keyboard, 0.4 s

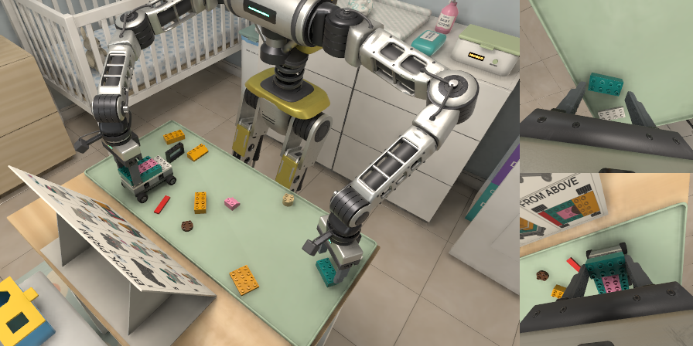R -324 695 675, 0 100 0, -72 0 69, 63. L 197 735 436, 0 100 0, -33 0 94, 72. Base. Camera 787, 3 71 70, 100 -4 0

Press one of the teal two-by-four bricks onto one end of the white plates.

R> d1 f7 x10
